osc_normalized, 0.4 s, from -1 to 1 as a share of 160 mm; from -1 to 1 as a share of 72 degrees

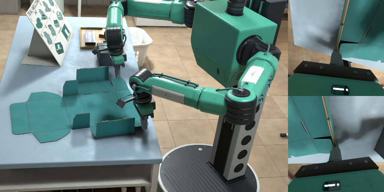R 490 -210 34, -13 2 -99, -15 -99 0, 0. L 553 182 34, -13 3 -99, -15 -99 -1, 0. Camera 1211 1299 993, -42 -73 -54, -89 45 8

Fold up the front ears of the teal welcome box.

[0.039, 0.267, 0.236, 0.000, 0.000, 0.000, 1.00, -0.044, -0.266, 0.232, 0.000, 0.000, 0.000, 1.00]
